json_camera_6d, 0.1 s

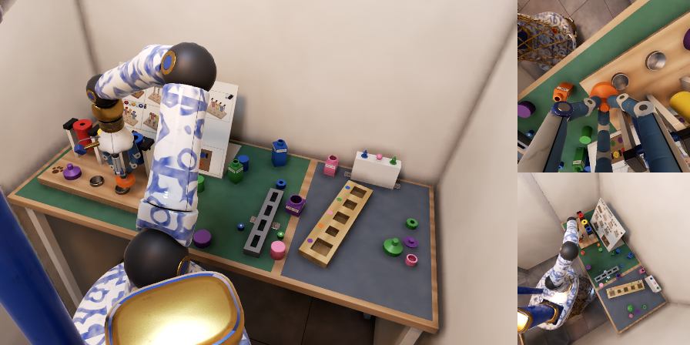R -375 -4 1058, -5 75 66, -14 -66 74, 10, tips 0 -12 146, 12 7 146, -11 6 146. Base. Camera 838, 5 -75 -66
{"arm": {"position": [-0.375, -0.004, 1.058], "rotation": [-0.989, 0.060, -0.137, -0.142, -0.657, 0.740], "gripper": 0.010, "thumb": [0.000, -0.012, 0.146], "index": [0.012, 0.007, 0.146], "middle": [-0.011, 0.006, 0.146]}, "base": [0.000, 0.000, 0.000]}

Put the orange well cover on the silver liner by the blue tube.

{"arm": {"position": [-0.387, -0.007, 1.069], "rotation": [-0.989, -0.131, 0.073, 0.141, -0.648, 0.748], "gripper": 0.000, "thumb": [0.000, 0.000, 0.140], "index": [-0.003, -0.002, 0.137], "middle": [0.005, -0.002, 0.137]}, "base": [0.000, 0.000, 0.000]}
